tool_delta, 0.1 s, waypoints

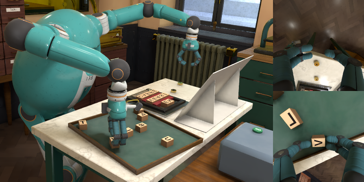R -39 498 885, 0 100 1, 31 0 -95, 37, tips 0 -28 130, 12 27 131, -12 26 131. L 313 442 1667, 0 100 0, 92 1 -39, 28, tips 0 23 130, 12 -22 131, -12 -22 131. Base. Camera 523, 2 34 94, 100 -6 0

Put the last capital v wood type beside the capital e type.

R500500500500500501489t500505500i500494500m500494500 L499501500500502500499t500501500i500500500m500500500 B500500501
